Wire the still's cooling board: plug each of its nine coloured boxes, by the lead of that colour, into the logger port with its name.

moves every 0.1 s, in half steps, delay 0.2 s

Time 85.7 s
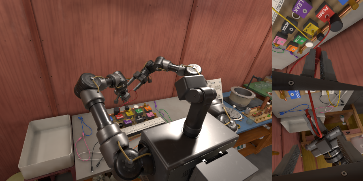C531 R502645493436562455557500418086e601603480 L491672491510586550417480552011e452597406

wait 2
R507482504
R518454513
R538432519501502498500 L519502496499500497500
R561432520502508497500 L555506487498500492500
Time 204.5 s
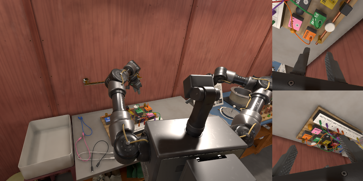C531 R608660490450585515472500404090e692600440 L517671521528592527431500573033e481604440

L419506411483466504540e410480455
L417506407482464503534e413480450
L419504407482464503500
L418506406481464504500
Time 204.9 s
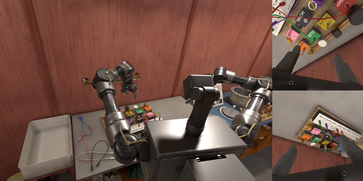C531 R607660490450585514473500404090e692600441 L503672506522595524418505556077e465601434

L417504407481464504500
L416504409481464504500e438492449
L420504414481464504500e449480446
L425504424481462504500e462478455
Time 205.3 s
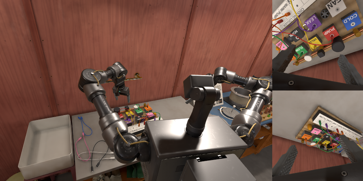C531 R608661490450585514473500404090e692600441 L487673488514598517406508534090e450599424

L431504437481462504500e474478462
L433504446481462504500e481482469
L433506448481462504500e481486469
L434506447482462503500e480496476
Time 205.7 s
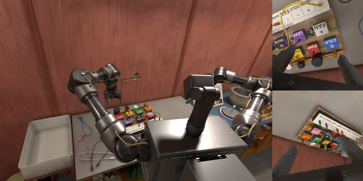C531 R608661490450585514473500404090e692600441 L473674474509599508401508508090e441596414

L434504447481462504500e483492475
L434504447482464505500e487488475
L436512448482464505500e486494477
L441534451485466502500
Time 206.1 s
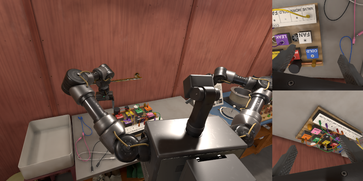C531 R607661490450585514473500404090e692600441 L458675463505600496402504479090e437593408

L445560451486470500500
L453582447488478500500
L459594441493486500500
L465598440496490500500
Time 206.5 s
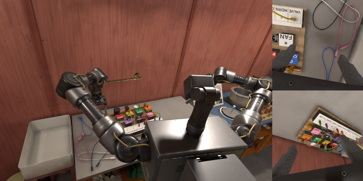C531 R608661490450585514473500404090e692601441 L449683454506599488408501461090e433596405

L467594436497492498500
L465578428497492498500
L461558419498494499500
L465536421
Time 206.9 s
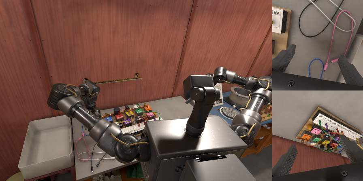C531 R608661490450585514473500404090e692601441 L441701442508599485411500454090e423608399

L473522431500498500500
L485510460
hold
hold
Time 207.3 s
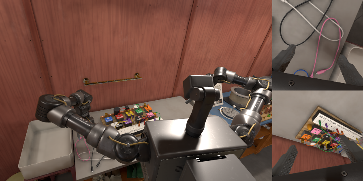C531 R607660489450585514473500404090e692601441 L435708428509599485412500452090e415615386

hold
hold
L497526505507498504460
L493554512515496510460
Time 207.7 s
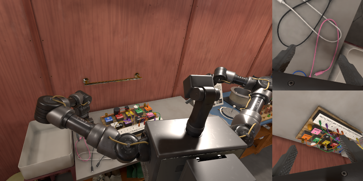C531 R608661490450585514473500404090e692601441 L435708428508598485412500452090e415616384

L489580517522494514460e485562486
L489590517523494512460e482574479
L493590512518496509460e489572488
L494582506510498506468e496560500
